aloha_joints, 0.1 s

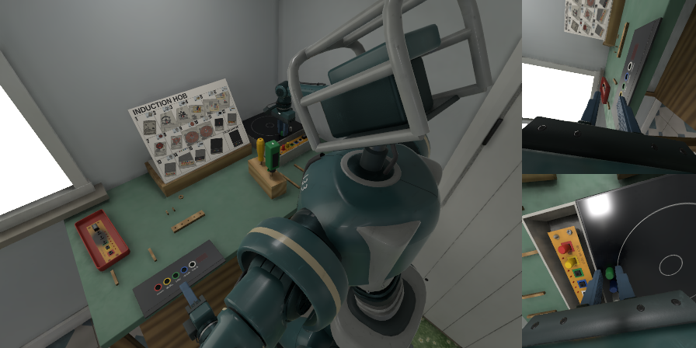R joints 86 51 -95 55 93 -81 -76, 561 -454 826, 1 1 -100, 99 -17 1, 24. L joints -12 87 -67 133 -84 -69 44, 302 304 808, 98 -17 -14, -14 2 -99, 30. Torso joints 316. Base. Camera -58 385 1488, 50 -55 -67, -76 -65 -3
[-0.209, 1.519, -1.163, 2.316, -1.460, -1.201, 0.763, 0.27, 1.502, 0.886, -1.660, 0.956, 1.625, -1.421, -1.333, 0.22, 0.316, 0.000, 0.000, 0.000]

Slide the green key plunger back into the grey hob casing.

[-0.209, 1.519, -1.163, 2.316, -1.460, -1.201, 0.762, 0.27, 1.503, 0.886, -1.660, 0.956, 1.625, -1.421, -1.333, 0.00, 0.316, 0.000, 0.000, 0.000]
